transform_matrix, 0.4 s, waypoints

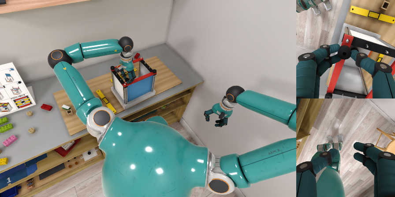R 298 -242 265, 3 1 -100, -6 -100 -1, 31, tips 0 -25 145, 12 23 147, -12 23 147. L 387 281 284, -1 -1 -100, 39 92 -1, 17, tips 0 17 145, 12 -18 146, -12 -16 146. Base. Camera -240 -3 1001, 59 13 -79, 32 -94 8
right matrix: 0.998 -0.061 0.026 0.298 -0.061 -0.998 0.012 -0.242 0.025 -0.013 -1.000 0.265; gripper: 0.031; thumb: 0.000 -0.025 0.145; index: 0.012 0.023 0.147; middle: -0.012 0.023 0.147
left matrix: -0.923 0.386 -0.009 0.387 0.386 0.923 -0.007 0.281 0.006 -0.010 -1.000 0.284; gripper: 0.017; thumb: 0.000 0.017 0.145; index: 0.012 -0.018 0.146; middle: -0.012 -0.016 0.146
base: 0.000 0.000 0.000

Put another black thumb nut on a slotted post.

right gripper: 0.030; thumb: 0.000 -0.024 0.145; index: 0.012 0.023 0.146; middle: -0.012 0.023 0.146
left matrix: -0.923 0.386 -0.003 0.387 0.386 0.923 0.000 0.283 0.003 -0.002 -1.000 0.282; gripper: 0.002; thumb: 0.000 0.008 0.142; index: 0.012 -0.008 0.143; middle: -0.012 -0.011 0.145
